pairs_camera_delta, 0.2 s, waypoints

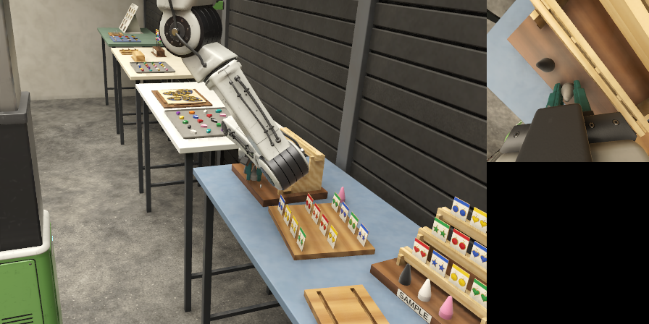R 36 45 1544, 1 76 65, 99 10 -13, 24. Base. Camera 671, 5 -92 -38

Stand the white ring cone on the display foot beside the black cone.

position x=+0 y=+0 z=+0 grip=+12 | base forward=+0 left=+0 turn_left=+0.0
